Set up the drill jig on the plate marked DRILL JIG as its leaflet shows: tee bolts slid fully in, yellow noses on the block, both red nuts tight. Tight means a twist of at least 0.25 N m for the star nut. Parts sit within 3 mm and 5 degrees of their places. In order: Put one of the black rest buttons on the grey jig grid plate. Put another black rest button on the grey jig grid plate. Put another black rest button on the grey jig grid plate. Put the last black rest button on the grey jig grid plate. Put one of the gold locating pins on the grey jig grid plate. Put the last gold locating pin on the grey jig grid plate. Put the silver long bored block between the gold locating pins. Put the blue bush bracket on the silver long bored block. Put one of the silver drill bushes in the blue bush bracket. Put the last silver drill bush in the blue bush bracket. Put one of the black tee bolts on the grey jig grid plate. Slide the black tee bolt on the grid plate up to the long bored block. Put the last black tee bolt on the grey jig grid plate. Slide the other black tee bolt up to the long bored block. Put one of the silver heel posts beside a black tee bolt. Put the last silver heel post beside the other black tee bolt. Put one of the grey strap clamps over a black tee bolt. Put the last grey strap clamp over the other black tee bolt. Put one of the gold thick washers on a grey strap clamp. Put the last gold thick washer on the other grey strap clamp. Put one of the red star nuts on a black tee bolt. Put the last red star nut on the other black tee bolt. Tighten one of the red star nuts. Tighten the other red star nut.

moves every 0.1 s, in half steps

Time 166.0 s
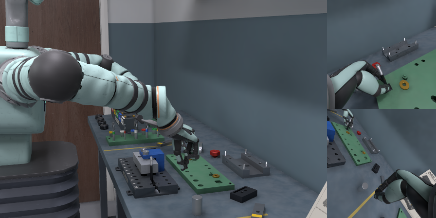C511 R513585488500600500587500550000t512532605i516541605m506537560e451518419 L524612612513589457404500472003t513472604i513450605m506463557e438535652

Lt500505500i499494500m500500502
Lm500501503
Lt500503500i500497500m500501503
Lm500500503
hold
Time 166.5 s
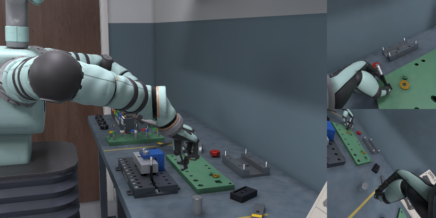C511 R513585488500600500587500550000t512532605i516541605m506537560e451518419 L524612612513589457404500472010t512477604i513445605m506464561e438535652

hold
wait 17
L497498499t500497500i500503500
Lt500495500i500505500
L497496499i500505500
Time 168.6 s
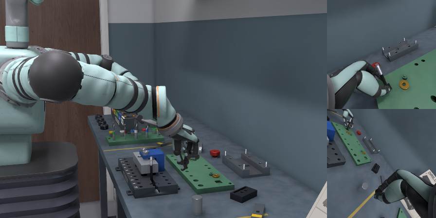C511 R513585488500600500587500550000t512532605i516541605m506537560e451518419 L524612612513589457404500472006t513474604i513448606m506463562e438535652

L497496499t500496500i500505500
Lt500496500i501505500
Lt500496500i501506500
Lt500496500i501506500
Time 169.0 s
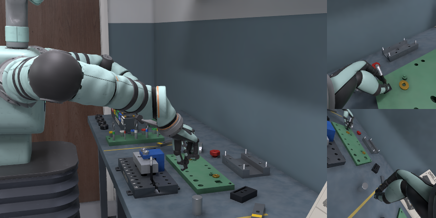C511 R513585488500600500587500550000t512532605i516541605m506537560e451518419 L524612612513589457404500472000t513470605i514452606m506463562e438535652

Lt500499500i500503499
Lt501495498i501507497m500500498
Li501506497m500500497
Lt501493498i501504498
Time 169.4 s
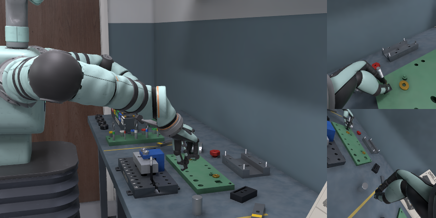C511 R513585488500600500587500550000t512532605i516541605m506537560e451518419 L524611612513589457404500472000t513472605i514456606m506463560e438535652

L497496499t501494498i501502498m500500497
L496484500
L496478500t501493498i500503498m500500497
L497484499
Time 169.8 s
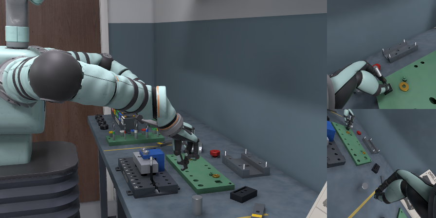C511 R513585488500600500587500550000t512532605i516541605m506537560e451518419 L524609611513589457404500472000t513470604i514453605m506463557e438534653

hold
hold
hold
hold
